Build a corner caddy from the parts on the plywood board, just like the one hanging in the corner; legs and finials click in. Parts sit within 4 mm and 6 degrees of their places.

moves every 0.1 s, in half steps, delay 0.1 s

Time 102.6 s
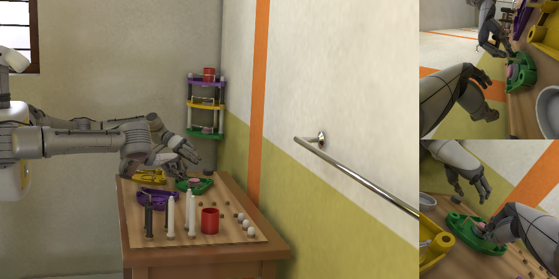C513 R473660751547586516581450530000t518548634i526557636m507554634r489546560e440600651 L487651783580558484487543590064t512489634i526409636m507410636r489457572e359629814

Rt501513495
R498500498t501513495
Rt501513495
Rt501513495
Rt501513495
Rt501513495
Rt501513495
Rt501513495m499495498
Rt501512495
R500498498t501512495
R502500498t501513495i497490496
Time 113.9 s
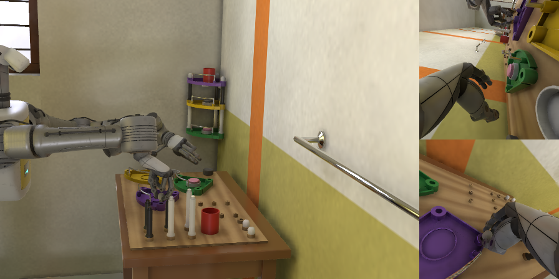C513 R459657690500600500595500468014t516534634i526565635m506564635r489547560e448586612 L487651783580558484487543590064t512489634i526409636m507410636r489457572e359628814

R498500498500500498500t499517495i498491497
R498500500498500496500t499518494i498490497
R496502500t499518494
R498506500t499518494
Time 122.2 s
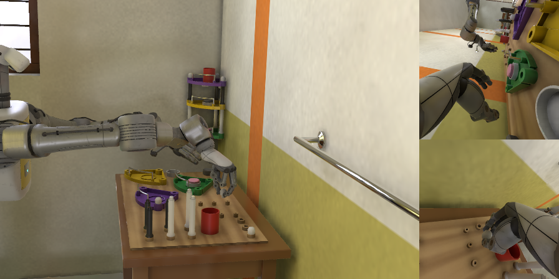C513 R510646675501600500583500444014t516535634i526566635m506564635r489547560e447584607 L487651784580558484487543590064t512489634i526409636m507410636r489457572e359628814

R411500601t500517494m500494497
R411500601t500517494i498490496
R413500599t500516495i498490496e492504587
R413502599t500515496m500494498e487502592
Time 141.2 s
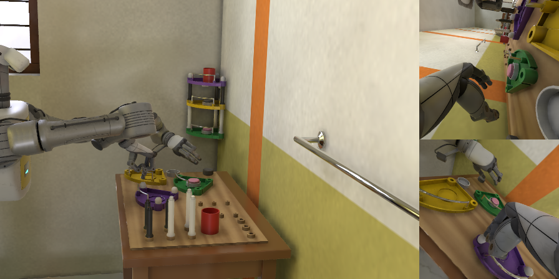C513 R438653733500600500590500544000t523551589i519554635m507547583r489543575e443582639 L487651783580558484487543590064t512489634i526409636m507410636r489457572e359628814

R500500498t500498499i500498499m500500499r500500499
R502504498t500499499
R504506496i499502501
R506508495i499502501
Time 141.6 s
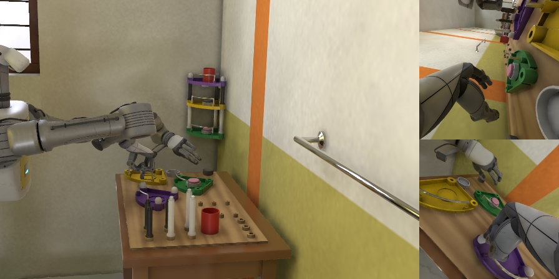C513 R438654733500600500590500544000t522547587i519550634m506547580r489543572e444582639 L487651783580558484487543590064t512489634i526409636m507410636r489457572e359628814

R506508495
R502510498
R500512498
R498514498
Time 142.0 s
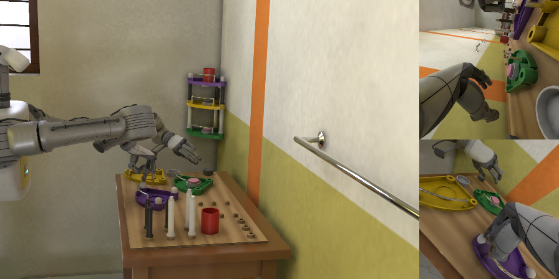C513 R439656733500600500590500544000t522548587i519551634m506547580r489543572e444584638 L487651783580558484487543590064t512489634i526409636m507410636r489457572e359628814

R498518496
R496524496
R496524496
hold
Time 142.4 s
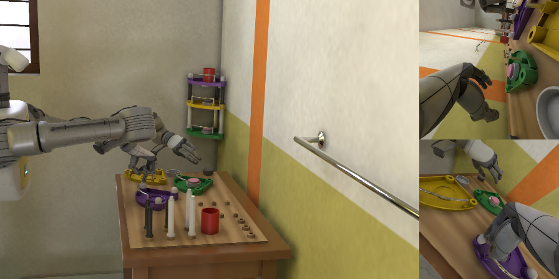C513 R439656733501600501590498544000t522548587i519550634m506547580r489543572e444585638 L487650783580558484487542590064t512489634i526409636m507410636r489457572e359628814

Ri500503501
hold
hold
R494508497
R494494497i499503501
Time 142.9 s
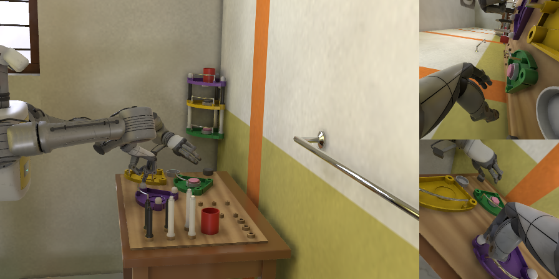C513 R440656733501600501590498544000t522548587i519550634m506547580r489543572e444585638 L487651783580558484487542590064t512489634i526409636m507410636r489457572e359629814

R498480496
R505470493
R533470483e504480476
R563476470e508486457
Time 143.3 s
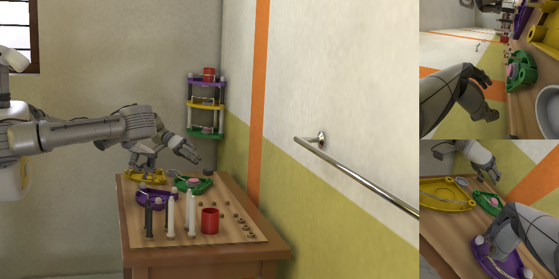C513 R440653732500600500590500544000t522548587i518552635m506547580r489543572e444583637 L487651784580558484487543590064t512489634i526409636m507410636r489457572e359628814

R593486459i500499500e511494443
R608496454e510502441
R602504456
R583510464
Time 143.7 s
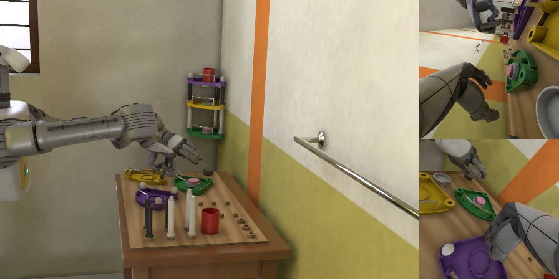C513 R460651724500600500590500544000t522548587i519551634m506547580r489543572e446581626 L487651783580558484487543590064t512489634i526409636m507410636r489457572e359628814

R550518477
R521522488
R506520495
R500516498
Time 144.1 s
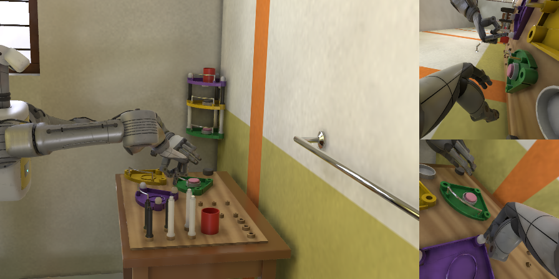C513 R470655720500600500590500544000t522548587i519550634m506547580r489543572e447584621 L487651783580558484487543590064t512489634i526409636m507410636r489457572e359628814

R498514498
R498514498
R496520498i500502501
R496524496
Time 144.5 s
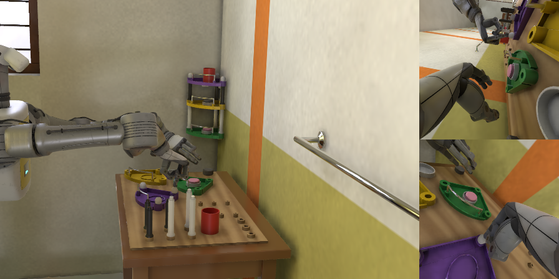C513 R470656721501600501590499544000t522548587i519550634m506547580r489543572e447586621 L487650783580558484487542590064t512489634i526409636m507410636r489457572e359628814

Ri499503501
hold
R496524496i499505502
hold
R496520496i499506502
R496506496
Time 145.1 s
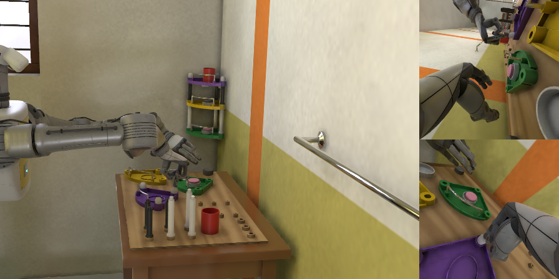C513 R470656721501600501590498544000t522547587i519548633m506547580r489543572e447587621 L487650783580558484487542590064t512489634i526409636m507410636r489457572e359629814

R496492496e498488504
R495480494500502500500i499507502e498482500
R493468489500508500500e498478496
R483470465500522500500i500499500e497478492
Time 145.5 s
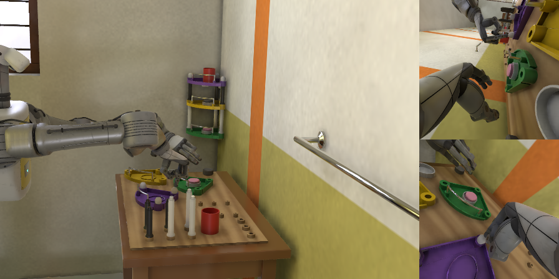C513 R470655721501600500590499544000t522548587i518554635m506547580r489543572e447584620 L487651784580558484487543590064t512489634i526409636m507410636r489457572e359629814

R475478444500538500500i500498500
R471488430500554500500
R469494427498564502500
R467498425498566502500e498492502
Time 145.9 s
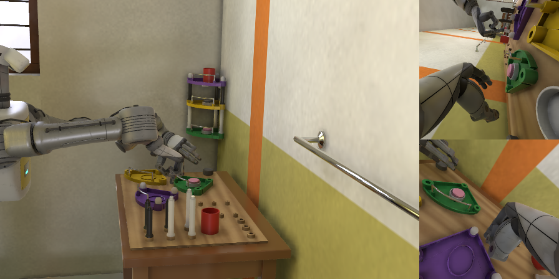C513 R466651711501600501598499520000t522548587i519551634m506547580r489543572e447581617 L487650783580558484487543590064t512489634i526409636m507410636r489457572e359628814

R469500425498566500500e498492504
R469504427498560500500e500498498
R472512434496550500500
R480520454496534500500
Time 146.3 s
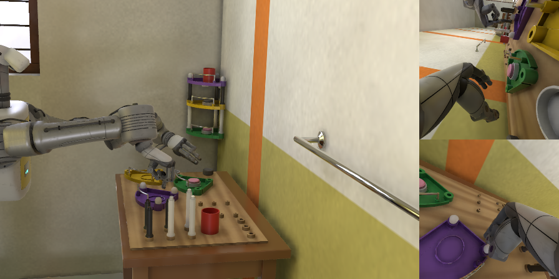C513 R460651696501600502597500475000t522548587i519551634m506547580r489543572e447579615 L487650783580558484487543590064t512489634i526409636m507410636r489457572e359628814

R490524475498518500500
R495522490
R498518496498502502500
R498514498
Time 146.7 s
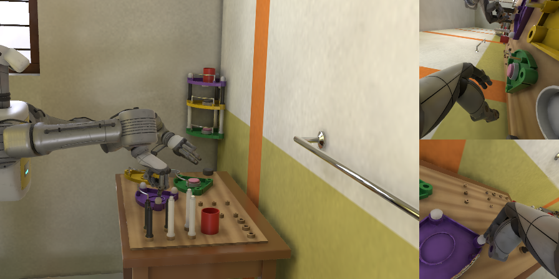C513 R457655690501600501591500460000t522548587i519551634m506547580r489543572e447582614 L487651783580558484487543590064t512489634i526409636m507410636r489457572e359628814

R498516498
R498520498
R496524498
R496524498
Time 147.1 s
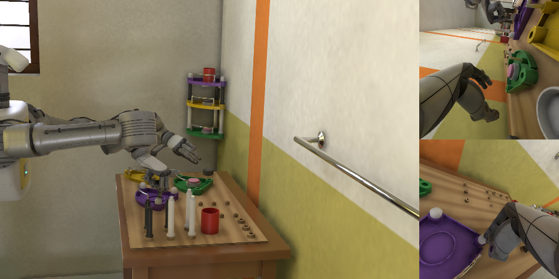C513 R457656690501600501591499459000t522548587i519550634m506547580r489543572e447583615 L487650783580558484487542590064t512489634i526409636m507410636r489457572e359628814

hold
Ri499503501
hold
Ri499504501 Lm500500499
Ri499505502 Lt500502500i499497500m500505498
Lt499508501i496490501m499520488
Lt497516500i494486500m499539466
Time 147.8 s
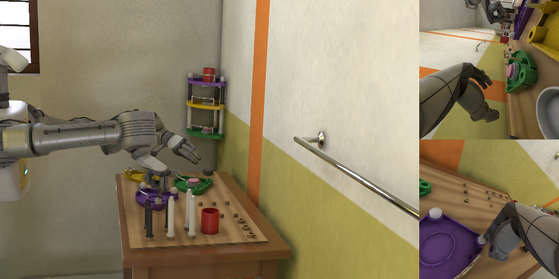C513 R457656689501600501591499459000t522547587i519549634m506547580r489543572e447584615 L487650783580558484487543590064t512490634i526409636m507411635r489457572e359629814

Ri499505502 Lt497517499i493484498m500535457
Ri499506502 Lt498512498i494489498m501518462
hold
Lm500500491
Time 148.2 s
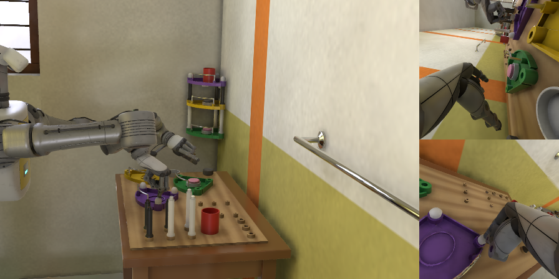C513 R457656690501600501591499459000t522548587i519550634m506547580r489543572e447584615 L487650783580558484487543590072t509508633i518389635m506453589r489457572e359629814

Ri499507502
R496522498 L500496498t500497501i500502501
R496508498 L500484498t501494501i500505501
R498492498i499508502 L500464496502500502500t501491500i500508500
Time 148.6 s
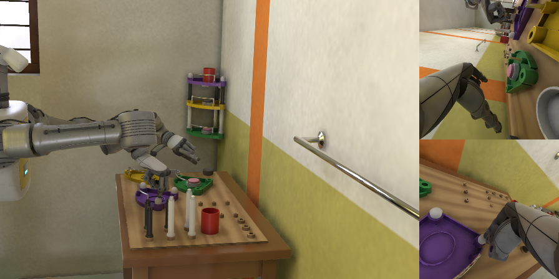C513 R457656690501600501591499459000t522548587i519550634m506547580r489543572e447584615 L487650783580558484487543590072t509510633i516390635m506453580r489457572e359629814

R498478498 L497434488503502506500t502490500i500509500
R498462496500498500500i499507502e496472496 L491406473503504508500t502490500i500509500e511432513
R497438492500496498500i500501500e493456489 L485390445505506512500t502490500i500509500
R499416486500494500500i500498499e484426481 L478396418505508516500t502490500i500510500
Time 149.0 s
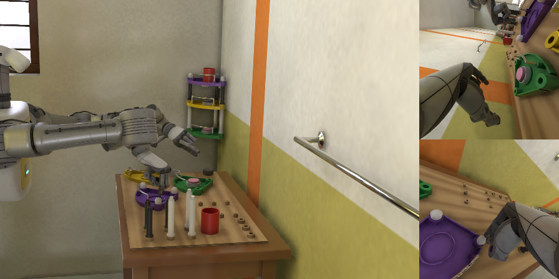C513 R457653690500600500591500460000t522548587i518554635m506547580r489543572e447581614 L487639781577561484487541590054t511497634i516402636m506453580r489457572e359620816

R503396472500492500500e476406460 L474414392506510520500t502490500i500510500
R506384455500488500500e470410439 L470436376506510522500t502490500i500510500
R508386433500486500500i500502501e465428411 L469458366508510521500t502490500i500510499
R512398414500484500500e462448393 L469474364508510521500t502492500i500505499
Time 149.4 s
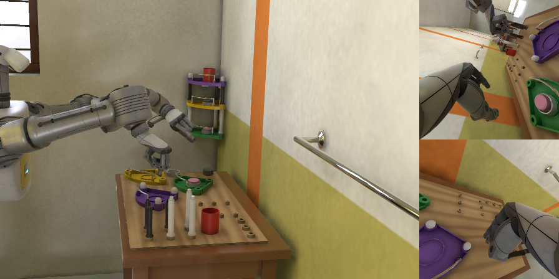C513 R458633684501600500594499465000t522547587i519549634m506547580r489543572e442563606 L482621761568571482487535593034t513484634i516415636m506453580r489457572e363602817

R515414400500484500500 L469486360508512523500t501494500i500505500
R518428390500484502500 L469492360508512525500t499498499i500507499m500500499r500500499
R519444380500482502500 L468498358509512527500t500503500i499500500m501500500
R520454376500482500500 L468498358510512525500t500500501i500501500m500500501
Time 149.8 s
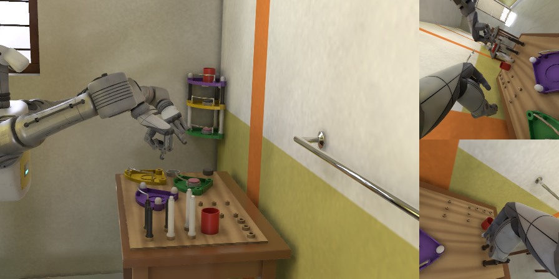C513 R461614665501600501597500476000t522548587i519551634m506547580r489543572e433555581 L475619733553583482489527596022t514476634i517423635m506453580r489457571e374594812

R520466372498482500500 L467498361510514525500t500493499i500506499m500500501e586474438
R520474370498480500500 L467496361510512525500t502480496i503520496m500500497r500499498
R520480368500480500500 L469496360510512525500t500499500i500499501m500500501r500500501
R520484368500482500500 L469498360510512523500t499506502m500500501r500500501
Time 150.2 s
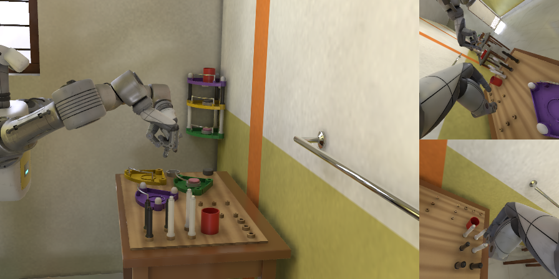C513 R466607639500600500600500490000t522548587i519551634m506547580r489543572e417558553 L468619704535592485493518598011t515469633i517431634m507453579r489457570e392589799

R520486368500482500500 L469498360510512523500t498510502i498489502
R520486372500482500500 L467498365510510521500e576474390
R520486372500482498500 L467500365508510519500e567474385
R520486370500484498500 L467504365508510519500e559482382
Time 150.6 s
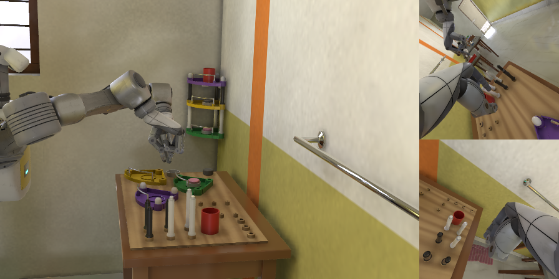C513 R471604611500600501600500504000t522548587i519551634m506547580r489543572e396563534 L461619675518598491499509600021t514475634i516424636m507453580r489457571e410584779

R518486372498486500500 L467520367508508517500e553496378
R518486376498488500500 L470538378507508515500e542510388
R518490390500490498500 L478562412505506512500
R513494408500492498500 L487576445503504508500
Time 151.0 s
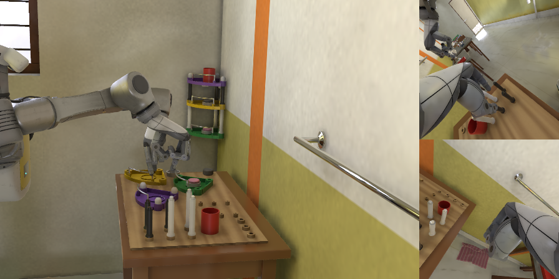C513 R475602584500600500599500515000t522548587i519551634m506547580r489543572e380565526 L455624647504600497505503600021t514475634i516423636m507453580r489457571e421581754

R508504439498494500500 L494568478
R505510465 L496546496
R501508486 L498522504
R498502496500500498500 L496508502
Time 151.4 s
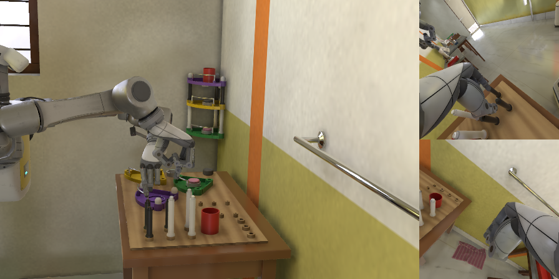C513 R478603569500600501598500519000t522548587i519551634m506547580r489543572e374566524 L453637640500600499506501600021t514475634i516423636m507453580r489457571e423589746

R496498500
hold
hold
hold
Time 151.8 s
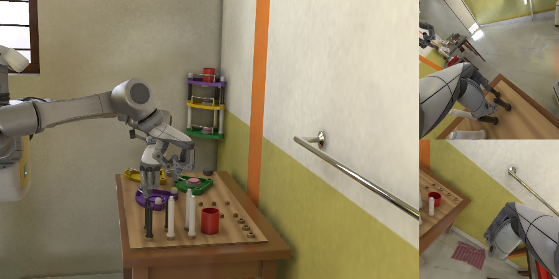C513 R478603569500600501598499519000t522548587i519551634m506547580r489543572e374566524 L453638640500600498506502600021t514475634i516423636m507453580r489457571e423590747

hold
hold
R497496506 L496498504
hold
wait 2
